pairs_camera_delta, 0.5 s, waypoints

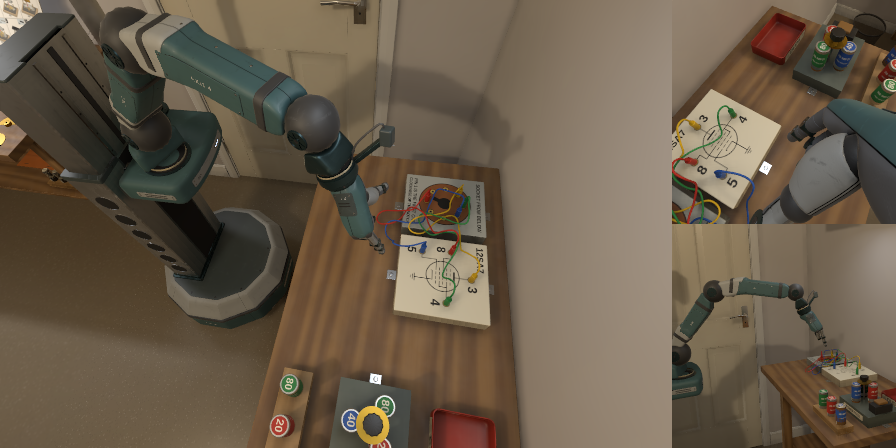R 85 -9 622, 53 7 84, -5 100 -4, 72, tips 15 -12 123, 15 105 124, 7 44 74. Base. Camera 1556, -5 -52 -85

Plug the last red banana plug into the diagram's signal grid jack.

position x=-22 y=-8 z=-4 rotation rx=+2.5 ry=-1.0 rz=+3.1 grip=+1 thumb thumb_x=+0 thumb_y=+0 thumb_z=+0 index index_x=+0 index_y=+0 index_z=+0 middle middle_x=+0 middle_y=+0 middle_z=+0 | base forward=+0 left=+0 turn_left=+0.0
